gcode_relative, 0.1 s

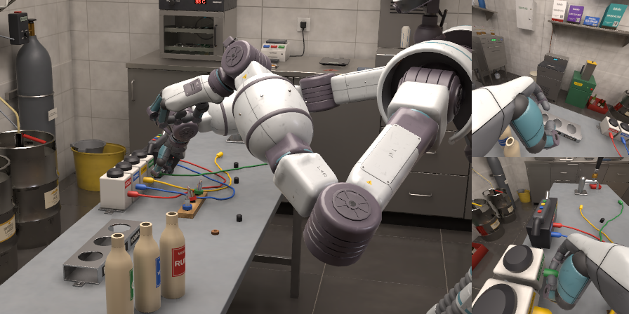R 991 -100 841, 42 28 -86, 15 -96 -24, 2, tips 24 40 133, 27 70 135, 9 56 79. L 600 416 1180, 47 -43 -77, -67 -74 1, 14, tips 24 -34 133, 26 -82 135, 9 -55 92. Base. Camera -271 1814 1586, 43 -86 -28, -89 -46 1

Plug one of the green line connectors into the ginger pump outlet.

T1 G91 G1 X3.2 Y1.1 Z0.4 A0.1 B0.2 C-0.9 S0.0
T1 M100 (thumb) -0.5 0.3 -1.0
T2 G91 G1 X0.0 Y0.0 Z0.0 A0.0 B0.0 C0.0 S13.5
